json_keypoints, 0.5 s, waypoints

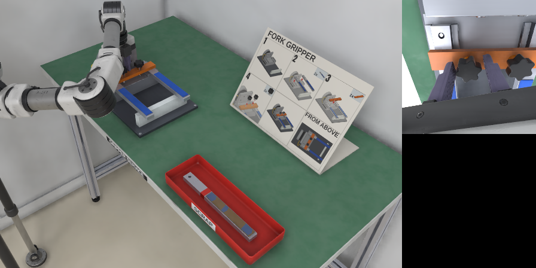R 663 116 98, 0 0 -100, 87 49 0, 43. Base. Camera 438 -1140 949, 28 68 -68, 92 -38 0
{"arm": {"points": [662.7, 115.6, 217.8, 635.7, 100.4, 97.7, 690.5, 130.8, 97.9]}, "base": [0.0, 0.0, 0.000]}

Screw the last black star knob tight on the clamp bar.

{"arm": {"points": [662.7, 114.6, 218.3, 665.2, 83.0, 98.4, 660.2, 145.5, 98.2]}, "base": [0.0, -0.1, 0.000]}
